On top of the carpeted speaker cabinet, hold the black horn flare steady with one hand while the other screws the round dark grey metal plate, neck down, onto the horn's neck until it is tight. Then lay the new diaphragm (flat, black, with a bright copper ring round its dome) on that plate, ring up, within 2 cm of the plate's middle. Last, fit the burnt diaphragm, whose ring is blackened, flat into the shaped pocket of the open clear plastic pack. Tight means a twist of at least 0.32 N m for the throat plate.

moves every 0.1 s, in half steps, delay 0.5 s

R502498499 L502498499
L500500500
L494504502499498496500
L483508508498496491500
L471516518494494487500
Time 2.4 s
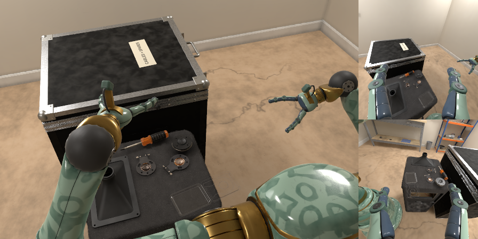C543 R561653414411543484474482595083t500451596i500549597e632679389 L472601373519529594598498481083t500550596i500451597e445645311

L459528529492494481500e498528517
L453540540489492476500e499532524
L449552548486490473500e500538526
L449566558482490471500e502542534
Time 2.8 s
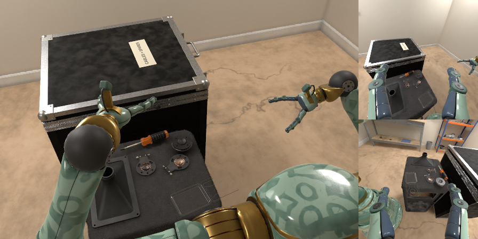C543 R561653414411543484474482595083t500451596i500549597e632679389 L471602374518529594598496482083t500550596i500451597e445645312

L453582570478490469500e504546540
L462596581475490469500e507546548
L478610589471492469500e511548555
L497620594467496475500e515544564
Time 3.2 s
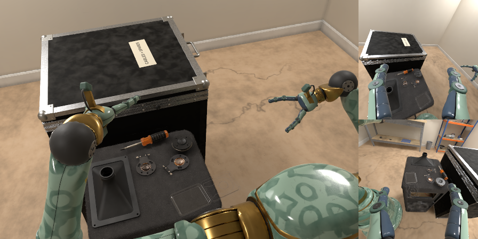C543 R561653414411543484474482595083t500450596i500549597e632679389 L460611383518533593597477490083t500550596i500451597e445652316

L518626598464500480500e520540571
L541630597462502487500e525536577
L561628594459506494500
L578624586460508501500
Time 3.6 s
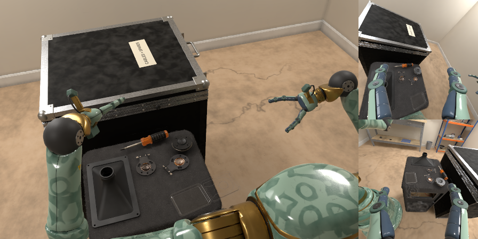C543 R561653414411543484474482595083t500450596i500549597e632679389 L452628398520543588590457500083t500550596i500451597e446660323

L589616578462510510500
L595606565465510517500e541508577
L592594552469512522500e540498570
L585582540473512527500e542496566
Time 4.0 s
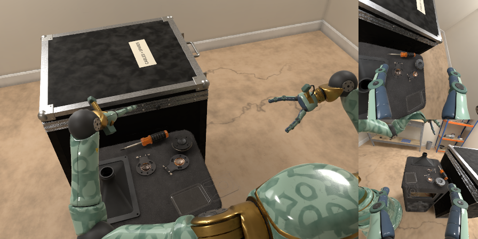C543 R561653414411543484474482595083t500450596i500549597e632679389 L459659421529565570584447515083t500550596i500451597e451671342

L578570531478512530500e543494561
R500500497 L567556524482512532500e539492553
L552544518486512531500e536490546
L541534513491510527500e533490538
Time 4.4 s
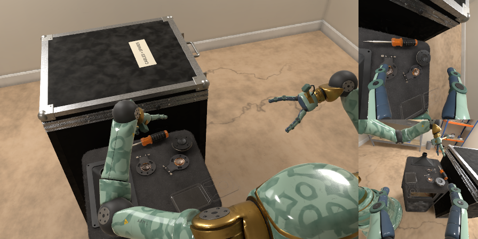C543 R561653414411543484474482595083t500450596i500549597e632679389 L478683436525584548590461521083t500550596i500451597e459673357

L530524509495506522500e526490530
L522516505495504517500e520492522
L512510503499504511500e514494514
L506504501499502506500
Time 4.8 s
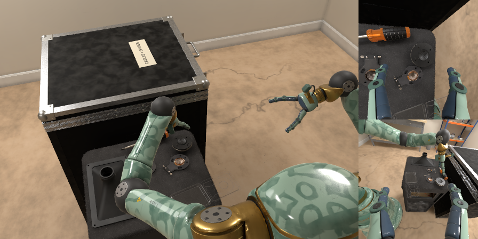C543 R561654414411543484474482595083t500450596i500549597e632679389 L491695441510593535597483517083t500550596i500451597e466672366

hold
hold
hold
hold
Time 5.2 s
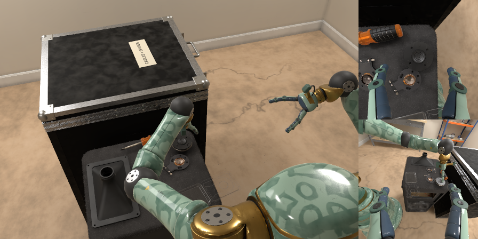C543 R561653414411543484474482595083t500450596i500549597e632679389 L497700443497595531599499512083t500550596i500451597e472669373

L499498496
hold
L499496496
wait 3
R493516495499502496500t500508500i500488500 L498516501
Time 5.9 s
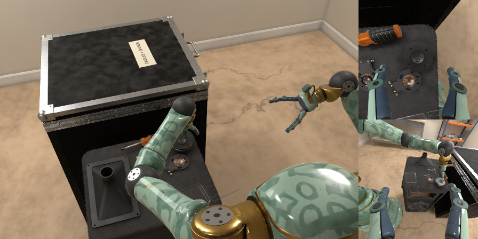C543 R561654414411543484474482595083t500450596i500549597e632679389 L497701443496595530599500512083t500550596i500451597e472669373

R484538492498506491500t500512500 L498536507
R475556491494510487500t500511500i500489500 L499544511
R471568489495512484500t500509499i500490499 L499542511
R467578488494512482500t500507500i500489500 L499540508
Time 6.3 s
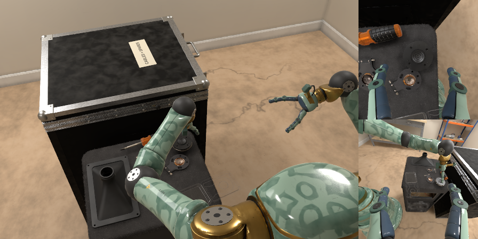C543 R561653414411543484474482595083t500450596i500549597e632679389 L497700443496595530599500512083t500550596i500451597e472669373

R466584489492512481500t500506500i500489500 L499534508
R464586487494514479500t500505500i500490500 L499518506
R466584489494514479500t500506500i500496500 L500504500
R467580488494512479500t500507500i500495500
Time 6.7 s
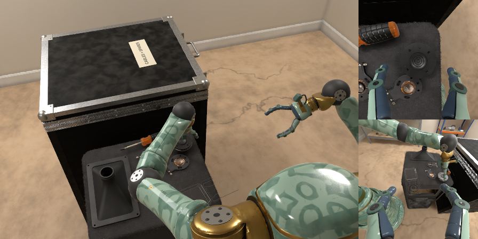C543 R558663413414549487478486597064t500462597i500537597e632681387 L497708445496595530599500512083t500550596i500451597e473671374

R469574489494512482500t500508500
R474562490496510485500t500504500i500486497
R481548492496508488500t500503500i500499500
R489526496
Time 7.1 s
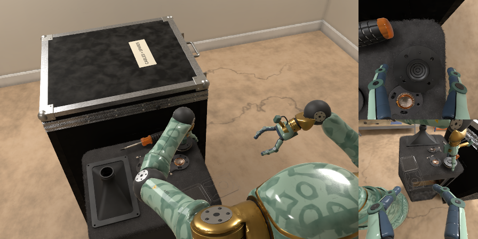C543 R551681411420560493486493599045t500469597i500525597e631685384 L496714447496595530599500512083t500550596i500451597e476673374

R496506498500502497500
R500498497i500503500
hold
hold
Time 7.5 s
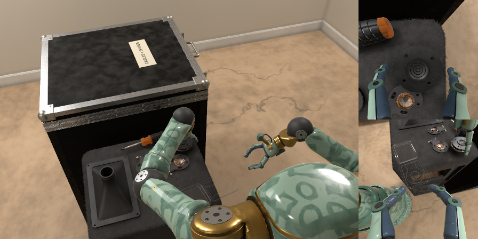C543 R544697409429570496494500600029t500477597i500516596e626691382 L496714447496595530599500512083t500550596i500451597e476673374

hold
hold
R500496497
hold
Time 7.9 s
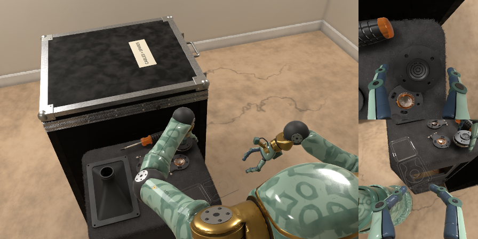C543 R544699409429571497495500600033t500478597i500521597e625691382 L496714447496595530599500512083t500550596i500451597e476673374

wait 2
Lt500495500i500505500
hold
Lt500495500i500505500
Lt500496500i500504500
Lt500496500i500504500
Li500504500
Lt500497500i500504500
Li500504500
Lt500497500i500504500
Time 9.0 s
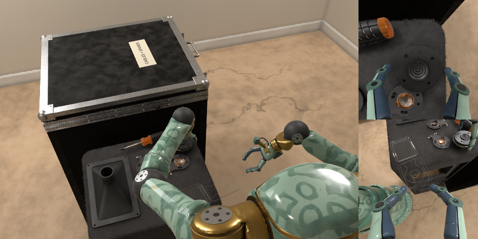C543 R544698409429571497495500600033t500478597i500522597e625691382 L496714447496595530599500512076t500544597i500457597e476673374

Lt500499500i500501500
Lt500492501i500514501
Lt500483500i500527498
Lt500477499i500536494
hold
R488500494 L500488497t500476498i500536493
R466502489 L499466496500498500500
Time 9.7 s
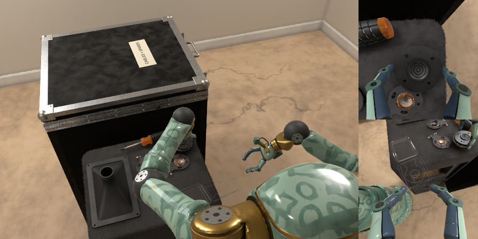C543 R544698409429571497495500600033t500478597i500522597e625691382 L496714447496595530599500512067t500539596i500461597e476673374

R440504481 L489450489500490500500i500535493
R417504476 L472448474500480500500
R402506473 L453454460501472502500
R397506469 L442464449501468502500
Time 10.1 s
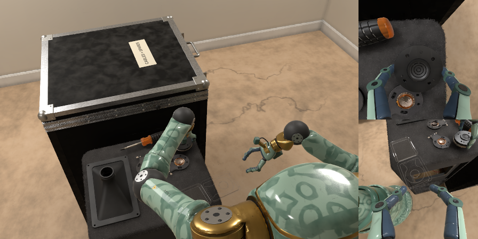C543 R544698409429571497495500600033t500478597i500522597e625692382 L496714447496595530599500512064t500538597i500464597e476673374

R396506468 L437470445500466500500
R395506470 L437472443500464500500
R395508470 L437472443500464500500
R395508470498500501500 L437472443500464500500
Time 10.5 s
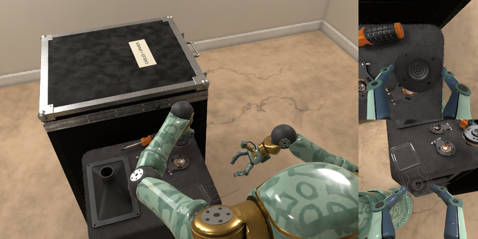C543 R532699406429571497495500600033t500478597i500522597e615695385 L494705444494595530598500520063t500538597i500463597e472670373

R397506469 L435472444500464500500
R398506471 L435472444500466500500
R398506471 L438474444500466500500
R399508472 L441474447500466500500e477490457
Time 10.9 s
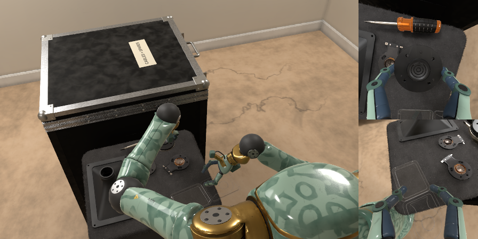C543 R507701399430571497495500600033t500478597i500522597e589698386 L478698432485595528589500546063t500538597i500463597e460668361

R409514475 L448476454500470500500
R427524481 L460480463500478500500
R444534488e455468495 L475486474500486500500
R458540492e466472499 L490492487498492501500
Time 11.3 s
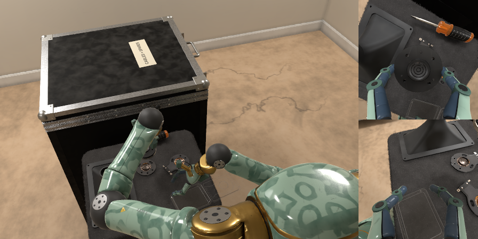C543 R487703394429571496495500600033t500478597i500522597e574697384 L466693422480595524576500565063t500538597i500463597e454666353

R475534497
R490516497
hold
hold
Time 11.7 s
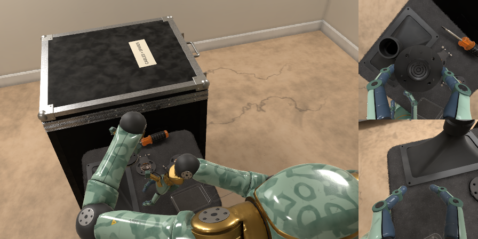C543 R465708388429571496494500600033t500478597i500522597e556690380 L454689411475595519559500581063t500538597i500463597e449662343

hold
hold
L504498499
R504498499
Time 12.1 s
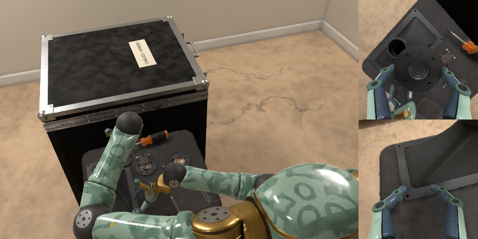C543 R460714388429571496495500600033t500478597i500522597e553688379 L453688410474595517557501582063t500538597i500463597e449662343

hold
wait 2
R502502499
R500512500500502500500
R500520500
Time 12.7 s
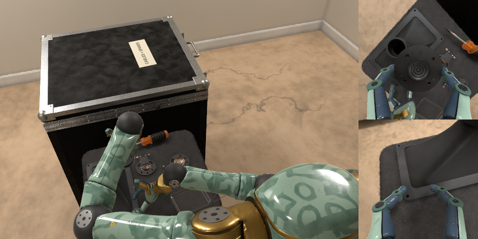C543 R460713388429571496495500600033t500478597i500522597e553688379 L453688410474595517557501582063t500538597i500463597e449662344

R503522500
R503518498
R504518499
R503516500
R503512500i500499501
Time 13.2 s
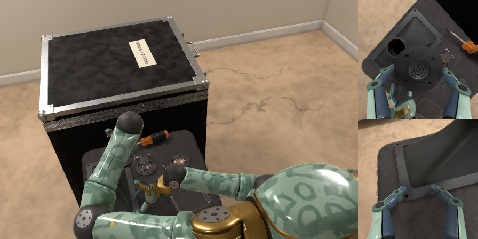C543 R460715388429571496495500600033t500478597i500522597e553688378 L453688410474595517557501582063t500538597i500463597e449662344

hold
hold
R504512499
Ri500499502
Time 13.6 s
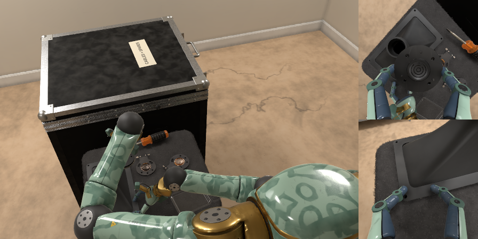C543 R460717388428570496495500600033t500478596i500523596e553689377 L453688410474595517557501582063t500538597i500463597e449662344

hold
R504510499 L491498495503500498500
L469500486509500495500
L451500480511500494500
R504508499 L447502478509500493500
L458504482509500495500
L474508487506500498500
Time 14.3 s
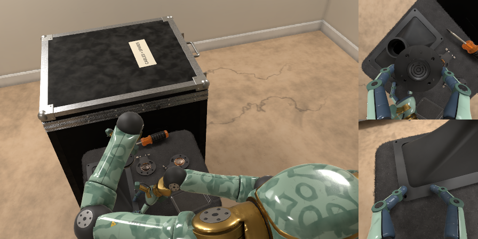C543 R460717388428570497495500600033t500478596i500522596e553689377 L453688410474595518557500582063t500538597i500463597e449662343

L489508493503500498500
L496508495
hold
R503510498 L502500496
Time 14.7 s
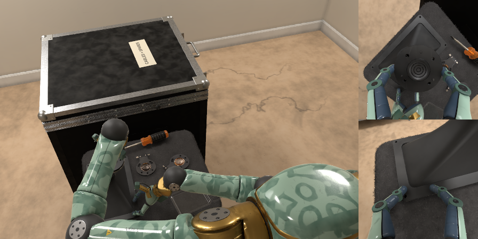C543 R460717388429570497496500600033t500478596i500522597e553689377 L443689407479595524557492582063t500538597i500463597e446659334

L502500496
Ri500500501 L499500496
L499500496498500501500
L502500499494500505500
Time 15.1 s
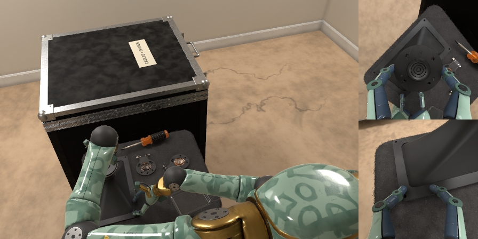C543 R460717388429570497495500600033t500478597i500521597e553689377 L440691406480594526557489582063t500538597i500463597e446659332

L503500500492500506500
L504502502491500507500
L504502502492500506500
L504502502494500505500
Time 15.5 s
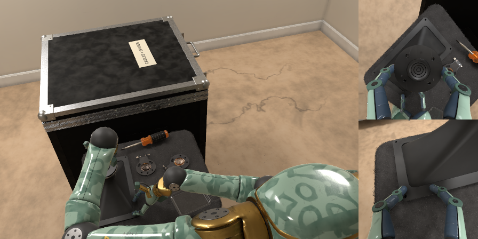C543 R460717388429570497496500600033t500478596i500522597e553689377 L440692405480594526557489582063t500538597i500463597e446659331

hold
L502498499498500501500
hold
hold
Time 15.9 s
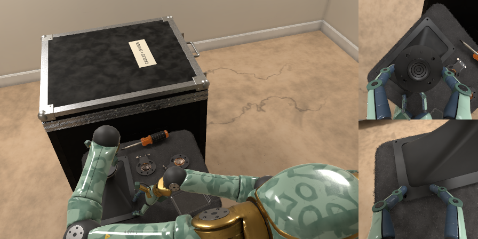C543 R460717388429570497496500600033t500478596i500522597e553689377 L440692405476595520557497582063t500538597i500464597e446660334

L502498499495514494500
L502498499489530486500
L500498500485548484500
L500498500484564487500
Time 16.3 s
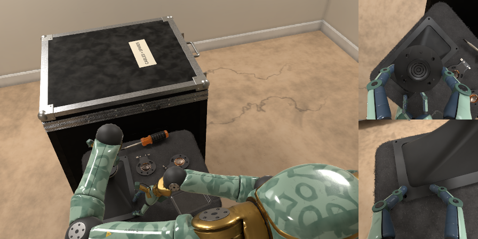C543 R460717388429570497495500600033t500478596i500522597e553689377 L440693406474595518557500582063t500538597i500464597e447660335

L501498502481584489500
L501498502480600490500
L502498503479608496500
L504498502482610499500
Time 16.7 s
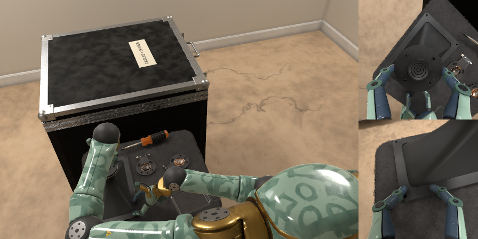C543 R460717388429570497495500600033t500478596i500522597e553689377 L440693406483597516568500573063t500538597i500464597e447660337

L504498502487610500500
Rt500499500 L506498501494610502500
L506498501498610501500
L504500499500610500500
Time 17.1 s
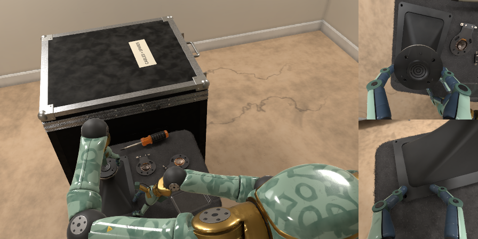C543 R460717388429570497496500600033t500478596i500522597e553689377 L440693406497600509596500527063t500538597i500463597e447660340

L506500498500610500500
L506498498500604500500
L506498498500566500500
L504500499500526500500
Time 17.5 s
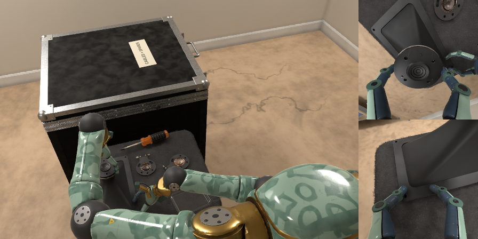C543 R460717388429570497496500600033t500478596i500522597e553689377 L440693406500600500581500441063t500537597i500463597e448658344

hold
hold
L502498499
hold
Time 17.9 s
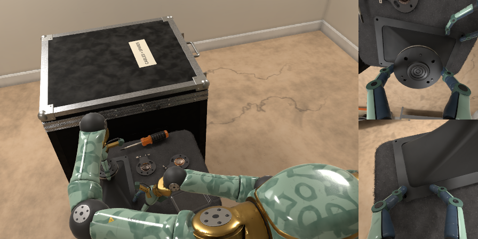C543 R460717388429570497496500600033t500478596i500522597e553689377 L440693406500600500526500403063t500537597i500463597e448658344

hold
hold
hold
Rt500500501
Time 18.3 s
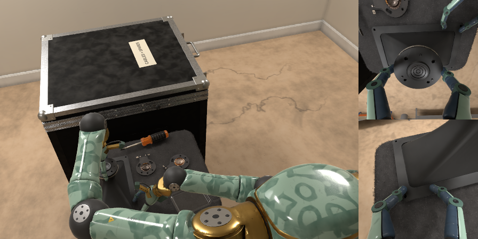C543 R460717388429570497496500600033t500478596i500522597e553689377 L440693406501600500514500401063t500537597i500463597e448657344

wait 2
Lt500478498i500535494
R503510500500500497500 L504498499501496502500t500489500i500517500
L506500498501490502500t500501500i500499500
L506500498501474502500t500502500i500498500
L505498496498452501500t500504500i500496500
L502498496498424501500t500506500i500495500
L500498497500402500500t500504500
L502498499501392502500
